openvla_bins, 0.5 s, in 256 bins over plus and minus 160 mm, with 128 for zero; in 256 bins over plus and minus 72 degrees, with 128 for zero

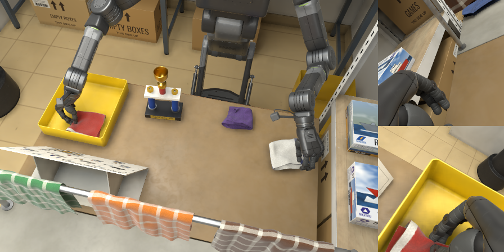R -471 -20 1364, 21 73 65, -94 -3 34, 1, tips 15 37 124, 24 52 126, 9 55 124, -10 40 61, -21 40 55. L 396 130 1180, 5 72 69, -23 -67 71, 20, tips 15 -29 124, 23 -65 125, 6 -64 125, -10 -41 65, -21 -39 60. Base. Camera 1173, 1 -54 -84

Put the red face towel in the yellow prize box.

122 115 111 128 128 128 0 128 129 128 128 127 128 128 127 128 128 129 125 127 128 126 128 128 128 128 128 128 54 128 128 128 128 128 128 128 128 128 128 128 128 128 128 128 128 128 128
